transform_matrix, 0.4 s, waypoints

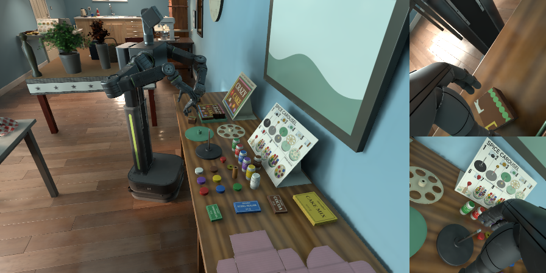R 392 -380 288, 0 0 -100, 100 0 0, 81, tips 13 -10 103, 18 89 104, 3 90 105, -11 90 102, -24 88 86. L 361 -103 71, 25 0 -97, 97 2 25, 66, tips 13 1 104, 20 -78 105, 5 -78 105, -9 -34 56, -18 -32 50. Base. Camera 671 -1563 806, -12 84 -53, 99 16 2
right matrix: -0.002 1.000 0.002 0.392 1.000 0.002 0.001 -0.380 0.001 0.002 -1.000 0.288; gripper: 0.081; thumb: 0.013 -0.010 0.103; index: 0.018 0.089 0.104; middle: 0.003 0.090 0.105; ring: -0.011 0.090 0.102; little: -0.024 0.088 0.086
left matrix: -0.024 0.969 0.246 0.361 1.000 0.025 0.002 -0.103 -0.004 0.246 -0.969 0.071; gripper: 0.066; thumb: 0.013 0.001 0.104; index: 0.020 -0.078 0.105; middle: 0.005 -0.078 0.105; ring: -0.009 -0.034 0.056; little: -0.018 -0.032 0.050
base: 0.000 0.000 0.000

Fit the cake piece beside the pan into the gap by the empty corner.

right matrix: -0.002 1.000 0.001 0.393 1.000 0.002 0.001 -0.379 0.001 0.001 -1.000 0.288
left matrix: -0.019 0.969 0.248 0.359 1.000 0.021 -0.004 -0.104 -0.009 0.248 -0.969 0.036; thumb: 0.012 0.001 0.104; middle: 0.005 -0.079 0.105
